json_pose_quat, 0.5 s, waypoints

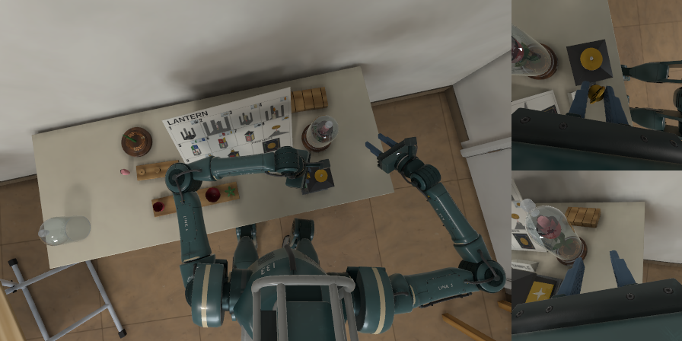R 513 -299 943, 63 43 -64, 57 -82 0, 42. L 384 -61 977, -8 -40 -91, -98 18 1, 25. Base. Camera 288 101 1922, 11 0 -99, 4 -100 0
{"right": {"position": [0.513, -0.299, 0.943], "rotation": [0.125, -0.866, -0.268, -0.404], "gripper": 0.042}, "left": {"position": [0.384, -0.061, 0.977], "rotation": [0.166, 0.628, -0.749, 0.131], "gripper": 0.025}, "base": [0.000, 0.000, 0.000]}

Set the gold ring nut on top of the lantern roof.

{"right": {"position": [0.512, -0.299, 0.944], "rotation": [0.126, -0.865, -0.268, -0.404]}, "left": {"position": [0.391, -0.122, 0.973], "rotation": [0.171, 0.592, -0.777, 0.128], "gripper": 0.019}}
